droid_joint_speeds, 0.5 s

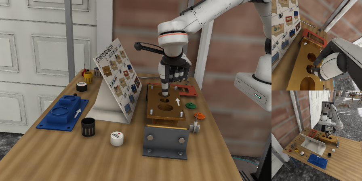R joints -25 45 71 -64 118 105, 620 141 143, -3 -5 -100, -42 -91 6, 0, tips 22 53 176, 23 79 178, 9 64 90, -14 61 79, -31 60 72. Torso joints 575. Base. Camera 868 982 516, -13 -91 -40, -99 12 6

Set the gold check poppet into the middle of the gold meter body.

[0.00, 0.03, 0.02, 0.03, -0.06, 0.05, 1.00, 0.000, 0.000, 0.000, 0.000, 0.000, 0.000, 0.000, 0.000, 0.000, 0.000, 0.000, 0.000, 0.000, 0.000, 0.000, 0.000, 0.000, 0.000, 0.000]
